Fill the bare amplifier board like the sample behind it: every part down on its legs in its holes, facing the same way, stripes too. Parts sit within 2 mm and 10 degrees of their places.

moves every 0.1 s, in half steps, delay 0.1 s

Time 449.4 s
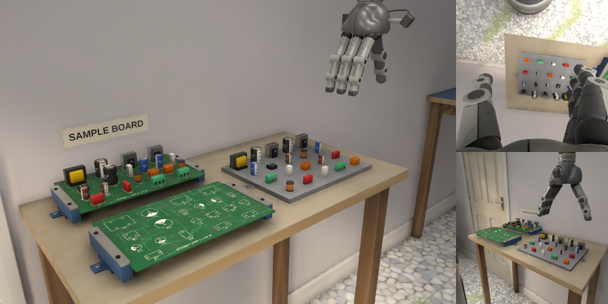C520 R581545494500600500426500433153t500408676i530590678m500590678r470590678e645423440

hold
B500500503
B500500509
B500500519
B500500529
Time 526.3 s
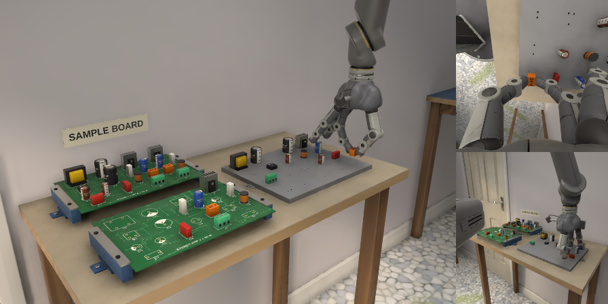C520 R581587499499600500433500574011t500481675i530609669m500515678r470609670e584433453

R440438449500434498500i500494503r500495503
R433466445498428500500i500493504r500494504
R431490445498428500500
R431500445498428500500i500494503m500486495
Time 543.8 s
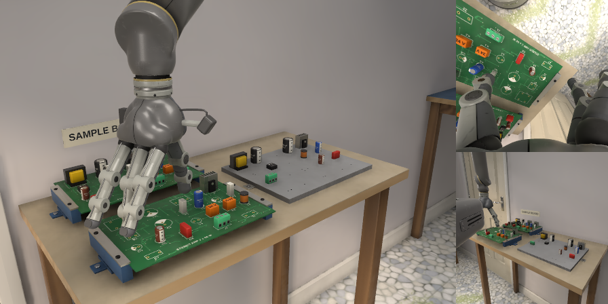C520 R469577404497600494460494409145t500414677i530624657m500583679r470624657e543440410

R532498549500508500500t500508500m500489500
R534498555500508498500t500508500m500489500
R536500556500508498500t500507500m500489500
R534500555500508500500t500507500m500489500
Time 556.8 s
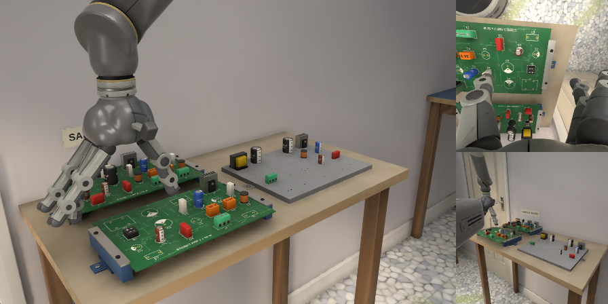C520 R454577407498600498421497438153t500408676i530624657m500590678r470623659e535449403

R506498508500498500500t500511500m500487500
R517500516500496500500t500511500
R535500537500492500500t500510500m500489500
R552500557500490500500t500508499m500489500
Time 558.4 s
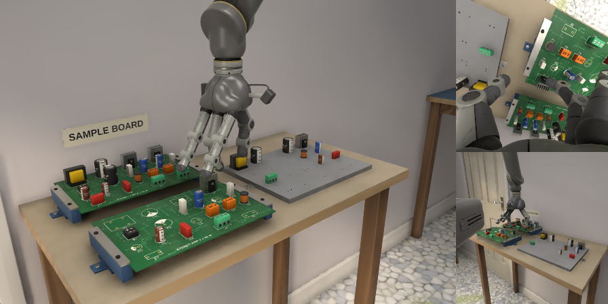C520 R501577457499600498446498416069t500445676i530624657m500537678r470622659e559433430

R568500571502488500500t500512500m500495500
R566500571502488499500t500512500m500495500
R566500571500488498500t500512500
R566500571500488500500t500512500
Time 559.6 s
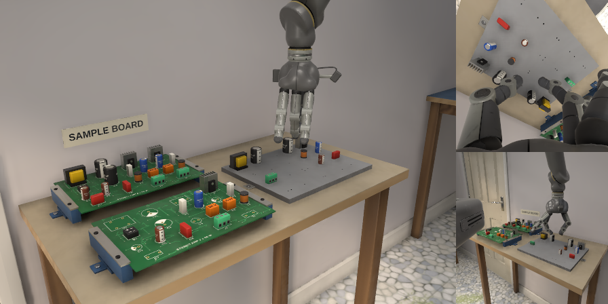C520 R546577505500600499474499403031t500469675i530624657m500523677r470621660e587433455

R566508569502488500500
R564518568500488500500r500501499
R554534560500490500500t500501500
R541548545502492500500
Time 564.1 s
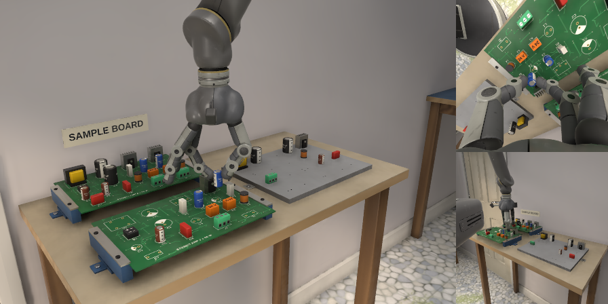C520 R492581441500600500401500512013t500480675i530595676m500517677r470595676e548436413

R500510500
hold
R501500502
hold
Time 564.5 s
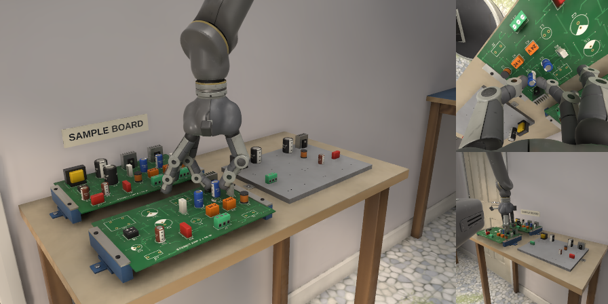C520 R492585440501600500401501514013t500480675i530595676m500517677r470595676e546438413

R502500500500500502500
R500500498501502504500
R500502498501502504500
hold
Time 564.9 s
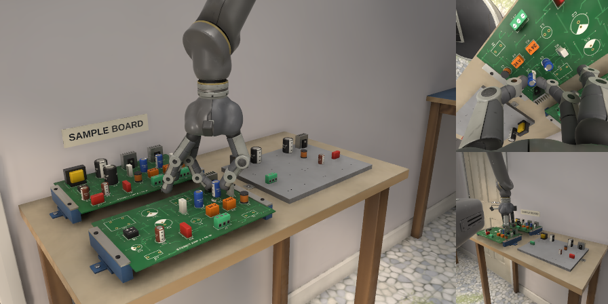C520 R492585440499600500401499514013t500480675i530595676m500517677r470595676e546437413

R502504500
R502506500
R500506500
R500508500
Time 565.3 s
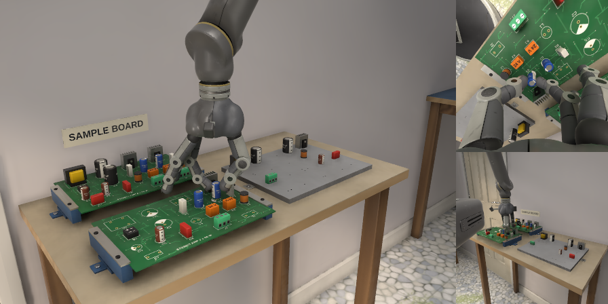C520 R492586440498600500401498515013t500481675i530595676m500517677r470595676e546438413

R500510500
hold
hold
Rt500506498m500491497
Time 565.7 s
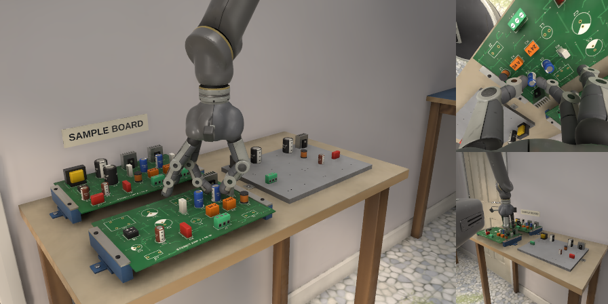C520 R492587440498600500401498515013t500481675i530595676m500517677r470595676e546438414

R500502500t500502499m500497499
Rt500499500m500501500
Rt500498500m500502500
Rt500497500m500503500
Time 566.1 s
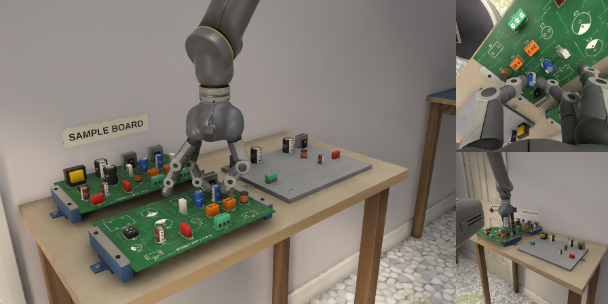C520 R492587440498600500401498515015t500480675i530595676m500518678r470595676e546439414

Rt500495500m500504500
Rt500493500i500514492m500507500r500515492
Ri500520488r500520489
Ri500521487r500523486
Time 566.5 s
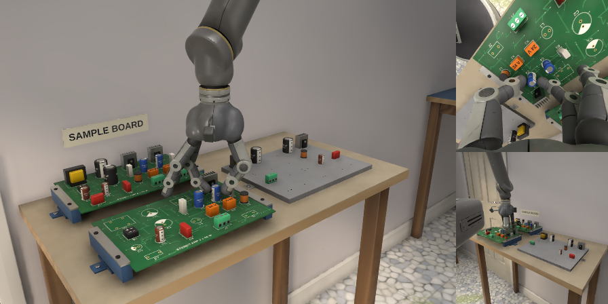C520 R492588440498600500401498515023t500475675i530597675m500522678r470597675e545439414

R500498500i500516489r500516489
R500488500i500511491r500510491
R503476503500502500500i500507494r500506495
R516460520i500505496r500504496
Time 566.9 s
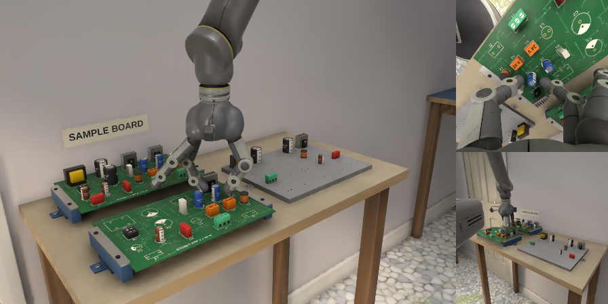C520 R492587440498600500401498515031t500472675i530620661m500526678r470621661e546438414

R532454540500504500500
R552468568500506500500r500504496
R568488586498508500500r500505496
R576498596499510498500
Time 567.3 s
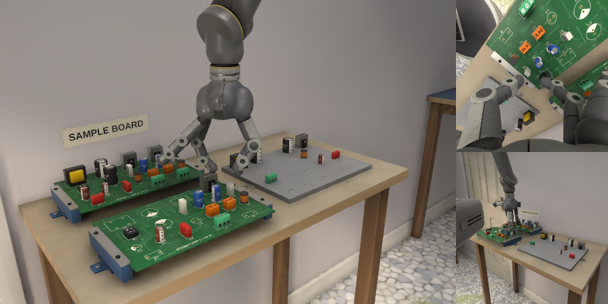C520 R499578449498600501402498518031t500472675i530625657m500526678r470621660e553432417

R578500598500510498500r500504496
R576500596500508498500r500501499e526498545
R576500596500508498500
R576500596500508500500
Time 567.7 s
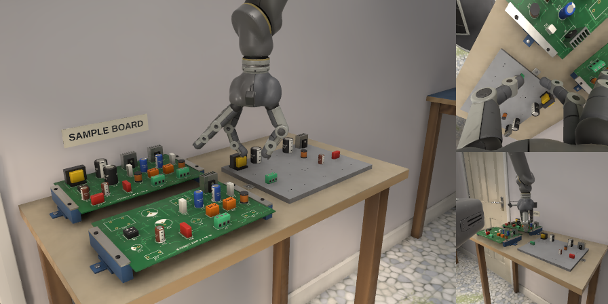C520 R516578470499600500403499525031t500472675i530625657m500526678r470625656e560431428

R576500596500510500500
R576498596500510498500
R575502593500508498500
R576514596500508498500
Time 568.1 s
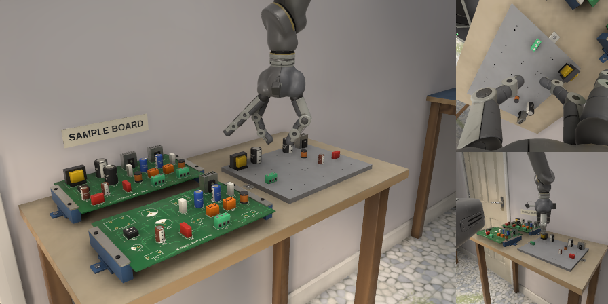C520 R533578492499600500405499531031t500472675i530625657m500526678r470625657e568432440

R575530592500510498500
R560546576500508500500
R543554555500504500500
R524542530502502500500
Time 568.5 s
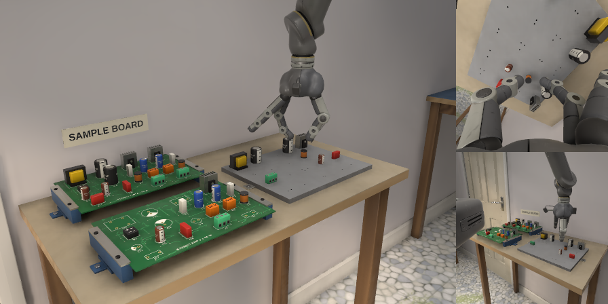C520 R549584511500600499407500537031t500472675i530625657m500526678r470625657e573439453

R508522510
R500506500
R499502498
hold
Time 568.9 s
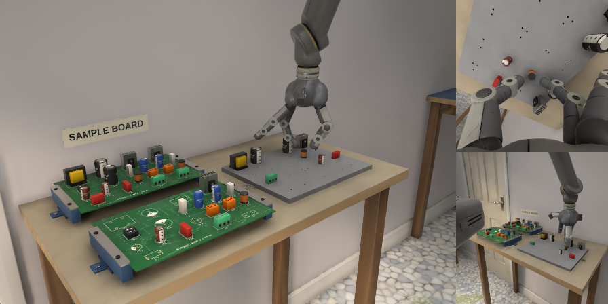C520 R552590516500600500408500538031t500472675i530625657m500526678r470625657e574444458

hold
hold
hold
R500514500t500504500m500496500
R500526500
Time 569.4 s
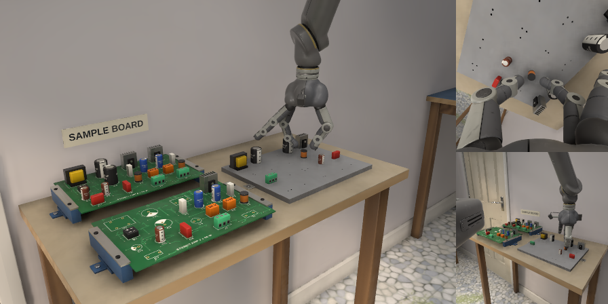C520 R552591516500600500407500538031t500472675i530625657m500526678r470625657e573444458

R500524500m500496500
R500514500t500504500m500496500
Rt500504500m500496500
Rm500496500
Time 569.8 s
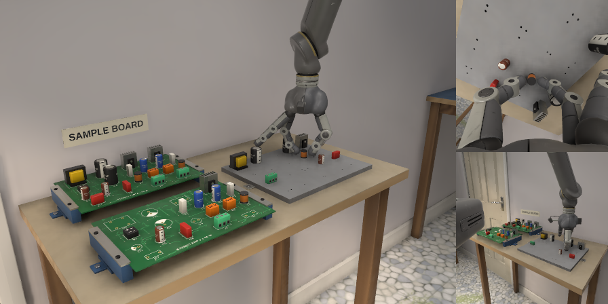C520 R552595515500600500407500538022t500476675i530625657m500521678r470625657e573447460

Rt500504500m500496500
R500500500t500504500m500496500
Rm500496500
Rt500501499m500496498r500498501
R500498500t500504498i500496503m500491496r500495505
R499488498t500507497i500492507m500487495r500493506
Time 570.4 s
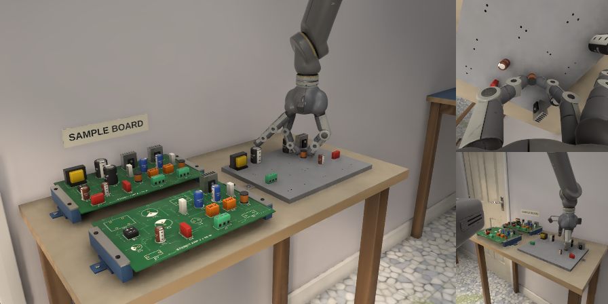C520 R552595516500600500407500538015t500480676i530625657m500518678r470625657e573447460

R495470495i500492507m500489495r500492506
R483440476t500508497i500492506m500489496r500492506
R466416451i500492506r500492506
R444420421i500492505r500492505
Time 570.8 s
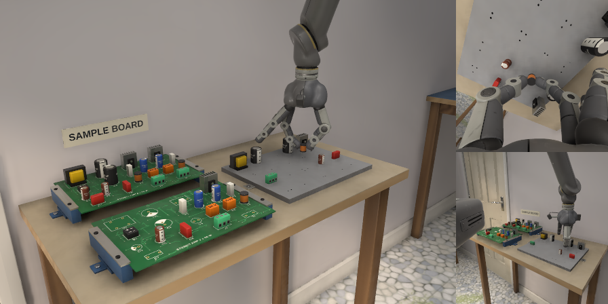C520 R550588513499600500407499538013t500480675i530616664m500516677r470616664e573442456

R430442404i500492505r500492505
R424470396i500492505r500492505
R424492394i500492505r500492505
R424500394i500493504r500492505
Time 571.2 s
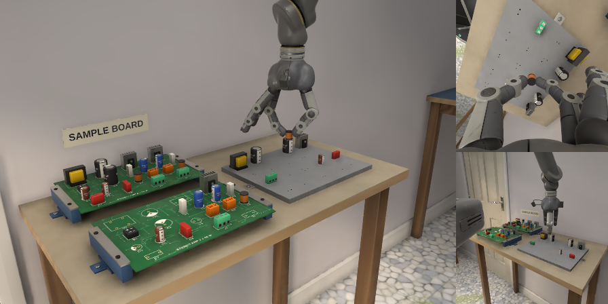C520 R536575493499600501408499538013t500480675i530607670m500516677r470607670e569430439

R424500394r500492504
R424500394498500500500
R424500394i500497501e462500436
R424500396r500497501e464502434
